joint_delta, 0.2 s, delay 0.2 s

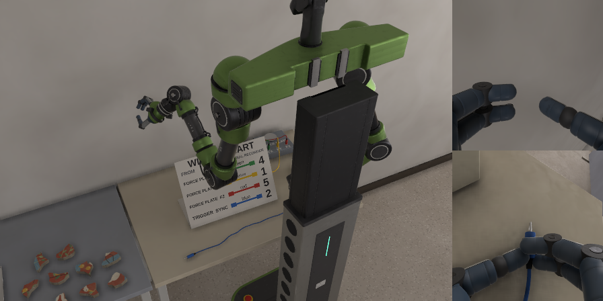R joints -66 -30 95 -37 -78 -145, 180 -234 15, -9 -73 -68, -85 -30 43, 0, tips 0 -7 127, 12 2 127, -12 12 132. L joints 5 12 120 -42 -101 -27, 622 388 432, 83 43 -35, -55 55 -63, 22, tips 0 20 129, 12 -19 131, -12 -19 130. Torso joints 755. Base. Camera -890 757 1487, 68 -35 -65, -48 -88 -3

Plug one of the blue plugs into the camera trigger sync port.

R500481558504468476500t500506497i500499500m500489494 L500500500500500500499t500501500i500500500m500499500 B500500500
